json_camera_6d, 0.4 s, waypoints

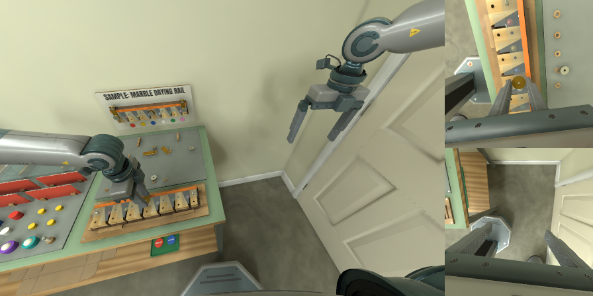R 290 -34 483, 0 70 71, 100 -5 5, 128. L -288 189 549, 0 69 72, -22 -70 68, 33. Base. Camera 599, 0 -70 -72
{"right": {"position": [0.290, -0.034, 0.483], "rotation": [-0.073, -0.713, 0.698, 0.997, -0.051, 0.052], "gripper": 0.128}, "left": {"position": [-0.288, 0.189, 0.549], "rotation": [-0.975, 0.162, -0.152, -0.222, -0.702, 0.677], "gripper": 0.033}, "base": [0.000, 0.000, 0.000]}

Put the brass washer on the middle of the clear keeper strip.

{"right": {"position": [0.291, -0.035, 0.484], "rotation": [-0.073, -0.713, 0.697, 0.997, -0.051, 0.052], "gripper": 0.128}, "left": {"position": [-0.289, 0.192, 0.549], "rotation": [-0.975, 0.158, -0.157, -0.223, -0.697, 0.681], "gripper": 0.031}, "base": [0.000, 0.000, 0.000]}
